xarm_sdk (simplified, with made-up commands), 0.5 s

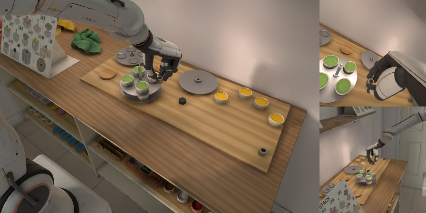R 617 21 1008, 1 -1 -100, 96 -29 1, 14, tips 22 48 176, 34 83 178, 9 83 178, -14 60 80, -31 60 72. Base. Camera 55 -348 1514, 60 39 -70, 55 -83 1
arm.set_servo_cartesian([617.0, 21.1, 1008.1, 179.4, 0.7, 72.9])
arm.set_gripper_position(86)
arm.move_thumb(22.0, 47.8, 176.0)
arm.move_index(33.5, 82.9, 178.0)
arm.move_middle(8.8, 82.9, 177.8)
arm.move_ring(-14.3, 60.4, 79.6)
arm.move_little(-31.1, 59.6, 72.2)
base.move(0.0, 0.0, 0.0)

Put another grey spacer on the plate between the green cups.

arm.set_servo_cartesian([636.9, 117.1, 1041.8, 179.4, 0.1, 89.1])
arm.set_gripper_position(0)
arm.move_thumb(23.5, 65.0, 170.7)
arm.move_index(31.8, 74.3, 175.1)
arm.move_middle(8.4, 74.0, 174.0)
arm.move_ring(-14.6, 60.8, 79.4)
arm.move_little(-30.3, 59.3, 72.5)
base.move(0.0, 0.1, 0.0)
